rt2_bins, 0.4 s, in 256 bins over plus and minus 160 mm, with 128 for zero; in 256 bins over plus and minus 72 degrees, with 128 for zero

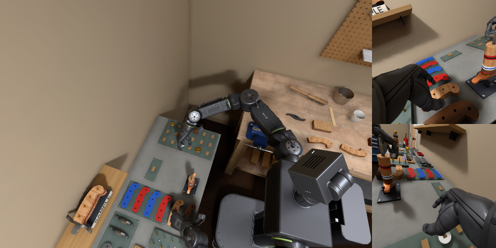R 541 -220 68, -27 33 -91, 75 66 2, 27, tips 13 12 104, 13 66 105, 6 37 62, -9 34 55, -18 33 50. L 474 122 84, 0 -40 -92, -99 12 -5, 24, tips 13 -14 104, 13 -64 106, 6 -36 62, -8 -34 55, -18 -33 50. Base. Camera 409 237 1122, 14 -50 -86, -97 -25 -1

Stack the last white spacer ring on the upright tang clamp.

0 146 99 111 129 128 145 167 128 128 128 128 128 128 128 128 128 128 128 128 128 128 128 128 128 128 128 128 128 180 128 128 128 128 128 128 128 128 128 128 128 128 128 128 128 128 128 128
